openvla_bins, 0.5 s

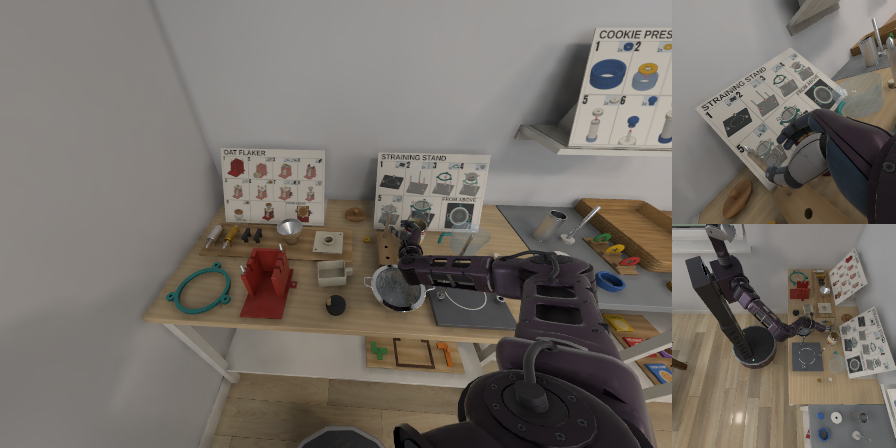R 205 7 742, -44 -39 81, 89 -31 33, 32, tips 13 17 104, 20 62 105, 6 61 105, -9 34 55, -18 33 50. Base. Head -23 42. Camera 1438, 0 -74 -67

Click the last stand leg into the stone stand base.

126 126 132 128 128 128 100 128 128 128 128 128 128 128 128 128 128 128 128 128 128 128 128 128 128 128 128
